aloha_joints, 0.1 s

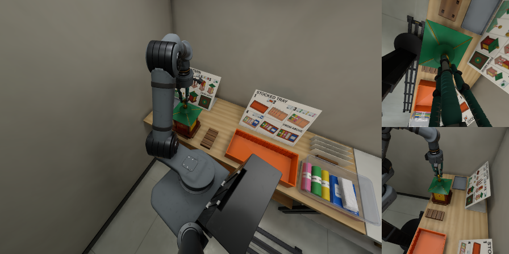R joints -8 67 26 93 -20 71 -152, 411 -303 302, 0 0 -100, 96 -28 0, 28. Torso joints 860. Camera -13 116 882, 37 -42 -83, -75 -67 0
[-0.138, 1.168, 0.452, 1.630, -0.341, 1.241, -2.658, 0.22, 0.860]

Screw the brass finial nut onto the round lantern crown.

[-0.149, 1.182, 0.467, 1.650, -0.327, 1.199, -2.646, 0.15, 0.860]
